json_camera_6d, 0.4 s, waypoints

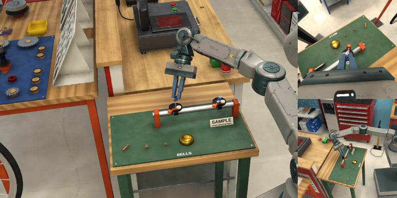R 104 -14 1582, -18 98 6, -91 -19 36, 10. Camera 1080, -8 -79 -60
{"arm": {"position": [0.104, -0.014, 1.582], "rotation": [-0.365, -0.010, -0.931, -0.914, -0.186, 0.360], "gripper": 0.010}}

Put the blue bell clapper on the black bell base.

{"arm": {"position": [0.100, -0.006, 1.576], "rotation": [-0.372, -0.012, -0.928, -0.910, -0.192, 0.367], "gripper": 0.000}}
